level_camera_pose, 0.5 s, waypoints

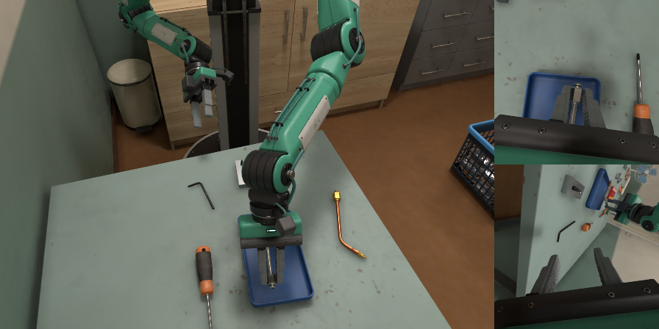R -122 604 725, 13 37 -92, 56 -79 -24, 51. L 40 648 309, 4 85 -53, -100 0 -8, 19. Camera 1505, -1 73 68, 100 1 0
R470651431513537408556421476051 L510662327504585447400500492019

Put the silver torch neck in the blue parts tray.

L510670328504585447400501493000
